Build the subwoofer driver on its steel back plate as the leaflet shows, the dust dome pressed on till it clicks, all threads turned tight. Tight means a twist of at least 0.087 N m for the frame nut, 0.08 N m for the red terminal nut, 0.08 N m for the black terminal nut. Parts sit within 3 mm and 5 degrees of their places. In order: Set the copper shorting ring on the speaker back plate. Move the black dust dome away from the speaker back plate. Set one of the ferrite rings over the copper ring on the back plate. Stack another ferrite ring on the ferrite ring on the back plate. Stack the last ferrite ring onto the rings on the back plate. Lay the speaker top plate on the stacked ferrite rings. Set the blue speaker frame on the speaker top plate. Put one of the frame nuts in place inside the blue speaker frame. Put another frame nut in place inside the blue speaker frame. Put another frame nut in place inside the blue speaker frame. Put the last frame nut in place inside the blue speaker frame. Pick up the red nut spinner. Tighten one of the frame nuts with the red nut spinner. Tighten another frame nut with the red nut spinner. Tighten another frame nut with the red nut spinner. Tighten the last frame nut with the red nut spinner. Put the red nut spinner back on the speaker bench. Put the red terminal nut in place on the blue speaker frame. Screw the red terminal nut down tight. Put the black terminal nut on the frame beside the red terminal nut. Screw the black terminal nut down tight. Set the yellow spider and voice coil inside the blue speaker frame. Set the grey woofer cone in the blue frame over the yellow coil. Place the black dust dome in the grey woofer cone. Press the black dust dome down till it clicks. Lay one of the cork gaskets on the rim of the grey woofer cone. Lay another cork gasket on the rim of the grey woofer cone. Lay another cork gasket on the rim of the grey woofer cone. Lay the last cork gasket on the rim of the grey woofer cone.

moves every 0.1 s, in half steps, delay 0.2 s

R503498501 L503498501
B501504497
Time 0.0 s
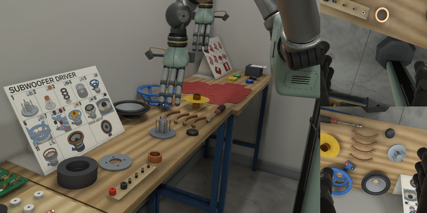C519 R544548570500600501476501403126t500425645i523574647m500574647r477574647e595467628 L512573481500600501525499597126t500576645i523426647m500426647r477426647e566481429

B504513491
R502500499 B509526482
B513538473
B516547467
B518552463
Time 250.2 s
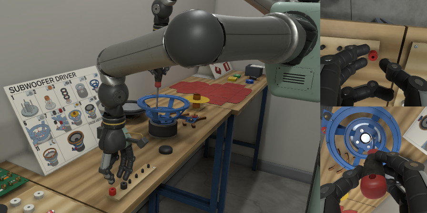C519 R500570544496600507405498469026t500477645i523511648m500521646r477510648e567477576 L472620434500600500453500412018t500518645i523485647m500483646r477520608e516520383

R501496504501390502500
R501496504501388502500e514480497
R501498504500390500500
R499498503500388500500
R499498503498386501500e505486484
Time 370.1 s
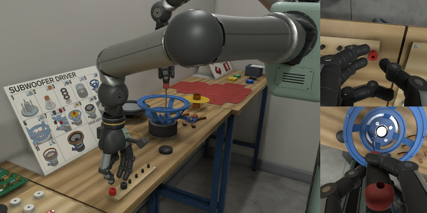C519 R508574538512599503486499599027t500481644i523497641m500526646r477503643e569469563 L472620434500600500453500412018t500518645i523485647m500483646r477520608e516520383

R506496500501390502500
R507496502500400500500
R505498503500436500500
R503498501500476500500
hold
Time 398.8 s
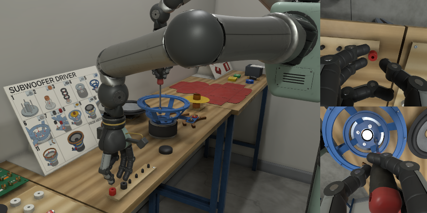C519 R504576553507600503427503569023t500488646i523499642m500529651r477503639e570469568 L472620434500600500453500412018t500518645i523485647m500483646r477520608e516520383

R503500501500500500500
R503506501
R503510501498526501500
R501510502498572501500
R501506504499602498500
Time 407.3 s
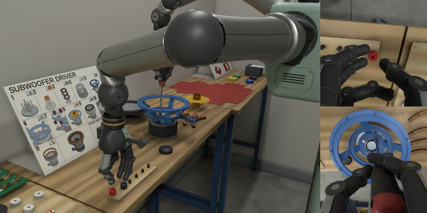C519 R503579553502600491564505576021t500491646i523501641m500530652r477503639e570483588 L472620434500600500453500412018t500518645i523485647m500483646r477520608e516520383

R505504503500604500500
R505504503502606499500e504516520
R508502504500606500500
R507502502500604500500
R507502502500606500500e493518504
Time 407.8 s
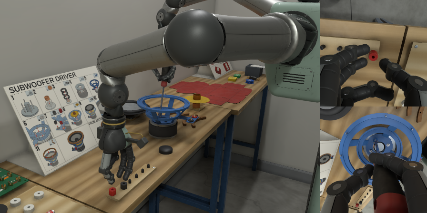C519 R503579554494600492599505488020t500493646i523502642m500531652r477503639e572489596 L472620434500600500453500412018t500518645i523485647m500483646r477520608e516520383

R504502501500606500500e492500490
R504502501500604500500e494486481
R506502498500594500500e490486478
R506502498500560500500e492490482
R504502501500522500500
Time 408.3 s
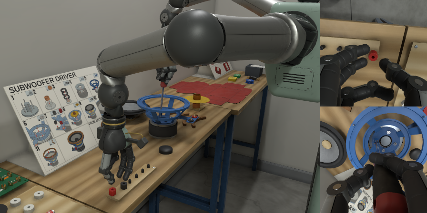C519 R503579554490600500546505411020t500493646i523503642m500531652r477503639e571488594 L472620434500600500453500412018t500518645i523485647m500483646r477520608e516520383

Re497494491
hold
hold
hold
R504502499502538499500
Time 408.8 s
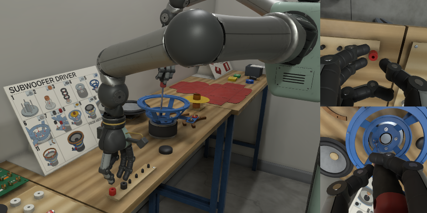C519 R504579554491600501536504407020t500493646i523503642m500531652r477503639e571486593 L472620434500600500453500412018t500518645i523485647m500483646r477520608e516520383

R504502499502576499500e485504482
R503502497500590500500e485496473
R504502499500592500500e487488468
R504502499500592500500e487488467
R504502499500584500500e486494471
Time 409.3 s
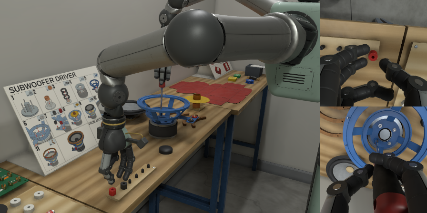C519 R504579554494600506474504403020t500493646i523503642m500531652r477503639e569485589 L472620434500600500453500412018t500518645i523485647m500483646r477520608e516520383

R504502499502552499500
R504502501502520499500
R504502501500504500500
hold
hold
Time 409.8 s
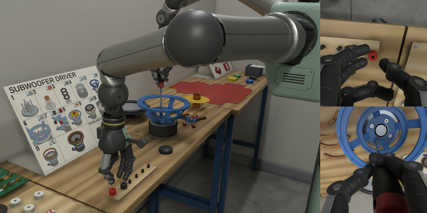C519 R504579553497600509438505422020t500493646i523503642m500531652r477503639e567484585 L472620434500600500453500412018t500518645i523485647m500483646r477520608e516520383

R503502501500538500500e491504486
R502502499500576500500e486502477
R502502499500590500500e487498473
R502502499500592500500e486504477
R502502499499592498500e487506479
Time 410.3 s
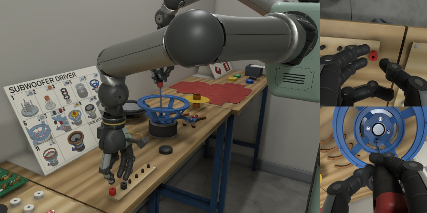C519 R504579553501600509410504457020t500493646i523503642m500531652r477503639e566483582 L472620434500600500453500412018t500518645i523485647m500483646r477520608e516520383

R502502499499584498500
R504502501502552499500e490508491
R504502501500520500500
R504500501500504500500
hold
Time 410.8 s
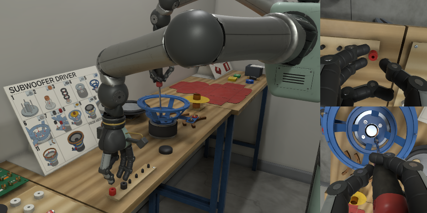C519 R504579553506600507401505515020t500493646i523503642m500531652r477503639e564484580 L472620434500600500453500412018t500518645i523485647m500483646r477520608e516520383

hold
Rt500495499i500497500m500503499r500499500
Rr500500501
Ri500497500r500501500
Rt500495499i500497500r500501500
Rt500493500i500498500
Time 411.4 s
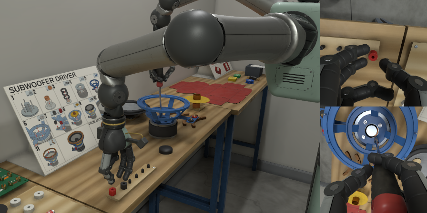C519 R504579553506600507401505515026t500489645i523500642m500533651r477502639e564485580 L472620434500600500453500412018t500518645i523485647m500483646r477520608e516520383

Rt500492501i500500501
Rt500490502i500502500
hold
hold
hold
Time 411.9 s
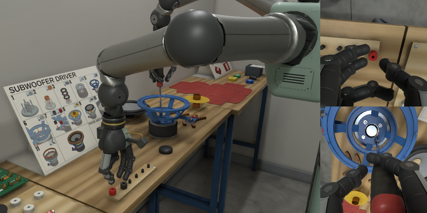C519 R504579553506600507401505515037t500479646i523499642m500534651r477503639e564485580 L472620434500600500453500412018t500518645i523485647m500483646r477520608e516520383

R503488501501500504500
R504476501500500506500
R504470501500500506500
R504470501500500506500
R504480501501500504500
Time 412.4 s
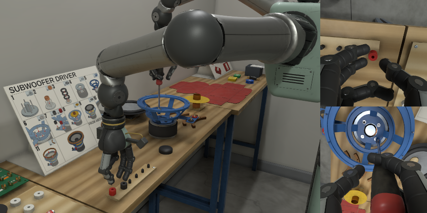C519 R504576553503600507401502514039t500477646i523500642m500534651r477503639e566482582 L472620434500600500453500412018t500518645i523485647m500483646r477520608e516520383

R504492501
hold
hold
hold
hold
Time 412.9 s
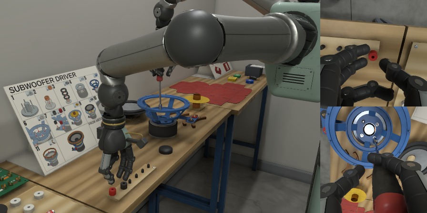C519 R504573553502600508401500515039t500477646i523500642m500534651r477503639e567481582 L472620434500600500453500412018t500518645i523485647m500483646r477520608e516520383

R504510501499500498500
R503522501499500496500
R502528499498500494500
R502524499500500494500
R503514501
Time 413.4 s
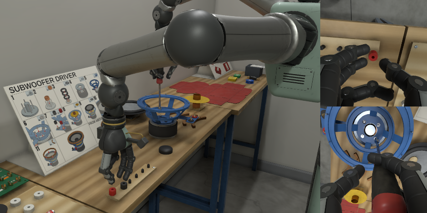C519 R504578553504600507401503514039t500477646i523500642m500534651r477503639e565484581 L472620434500600500453500412018t500518645i523485647m500483646r477520608e516520383

hold
hold
hold
Rt500498500i500507503m500500499r500506503
Rm500496499r500507503
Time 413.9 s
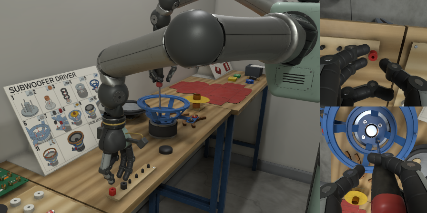C519 R504579553506600507401505514039t500477646i523500642m500534651r477503639e564485580 L472620434500600500453500412018t500518645i523485647m500483646r477520608e516520383

Ri500507503r500507503
Ri500508503m500493499r500507503
Ri500507503r500506503
R504500501i500503502m500495499r500502502
Rt500498499i500500501r500497501
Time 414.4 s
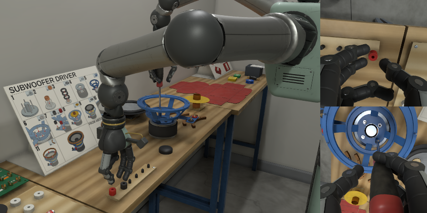C519 R504579553506600507401505514036t500475646i523510646m500528650r477513643e564485580 L472620434500600500453500412018t500518645i523485647m500483646r477520608e516520383

Ri500498500r500497501
Rt500498499r500497501
Rr500497501
Rr500498501
Rr500500501
R504496501
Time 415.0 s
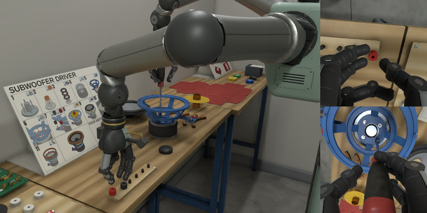C519 R504580553506600507401505514035t500473645i523510647m500526649r477510646e564485580 L472620434500600500453500412018t500518645i523485647m500483646r477520608e516520383

R503488501499500503500
R501480502499500504500
R501476502
R503478501501500504500
R502478499502500506500
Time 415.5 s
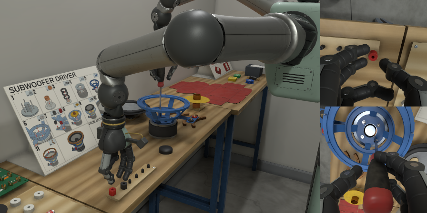C519 R503576553504600507401503514036t500473645i523510647m500526649r477510646e565483581 L472620434500600500453500412018t500518645i523485647m500483646r477520608e516520383

R503480501e507486496
R503486501499500503500
hold
hold
hold
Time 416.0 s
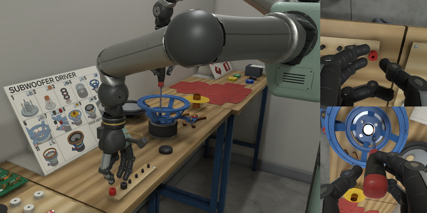C519 R503572553501600507401500514036t500473645i523510647m500526649r477510646e567481581 L472620434500600500453500412018t500518645i523485647m500483646r477520608e516520383

Rt500507501i500493497m500493499r500492497
Rm500494499
Rt500507500m500494499
Rt500508499i500496497m500495499r500495497
Rt500509499i500495497m500495500r500495497
Rt500510498i500494497r500494497
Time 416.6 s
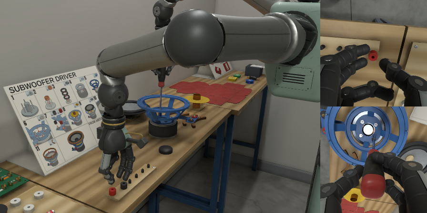C519 R503572553501600507401500514026t500478646i523504643m500521649r477504644e567481581 L472620434500600500453500412018t500518645i523485647m500483646r477520608e516520383

Rt500511498i500493496r500493496
Rt500512496i500493496r500493496
Rt500514495
hold
hold
R504488501500488500500
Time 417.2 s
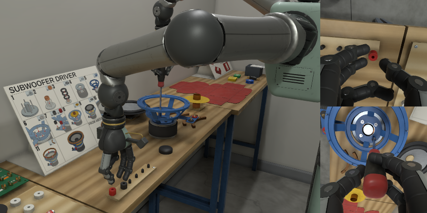C519 R503572553501600507401500514025t500480646i523501642m500523650r477501642e567481581 L472620434500600500453500412018t500518645i523485647m500483646r477520608e516520383

R504478501500470500500
R505482503501436502500
R508494504501406502500e518474498
R506496506500390500500
R506496504500386500500
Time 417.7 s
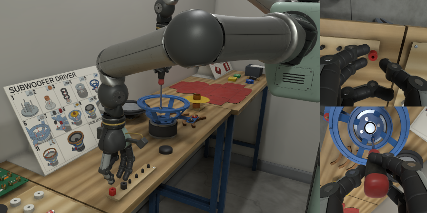C519 R503570553497600507405500469025t500480646i523501642m500523650r477500642e571476581 L472620434500600500453500412018t500518645i523485647m500483646r477520608e516520383

R503498503500386500500e517480501
R501498504498388501500
R503498503498388501500e516482497
R504498505501386502500
R501496504501386502500
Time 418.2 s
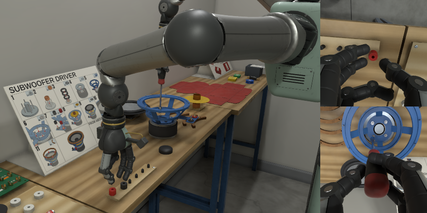C519 R503570554493600501482499402025t500481646i523501642m500523650r477500642e576470582 L472620434500600500453500412018t500518645i523485647m500483646r477520608e516520383

R501498502500388500500e502486482
R499498503501388502500
R498498501501386502500
R498496501500388500500e492490465
R498496501500392500500
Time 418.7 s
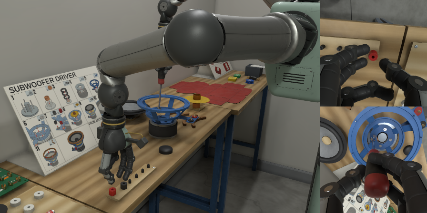C519 R503570554495600494578500437025t500481646i523501642m500523650r477500641e578466578 L472620434500600500453500412018t500518645i523485647m500483646r477520608e516520383

R500496500501392502500e485506482
R501498497499394503500e483514493
R500500500498392501500e481514487
R500498500500392500500e480514484
R503498495501392502500e478516486
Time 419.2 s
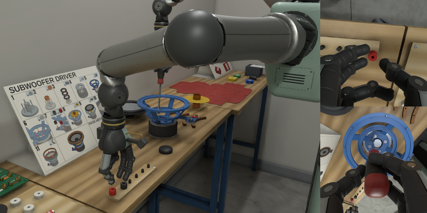C519 R502570554503600492594500534025t500481646i523501642m500523650r477500641e575466572 L472620434500600500453500412018t500518645i523485647m500483646r477520608e516520383

R504498494501392502500e480516490
R505498496501390502500e480518492
R503498497500388500500e479520494
R506498498500386500500e480522496
R506498498501384502500e489506487
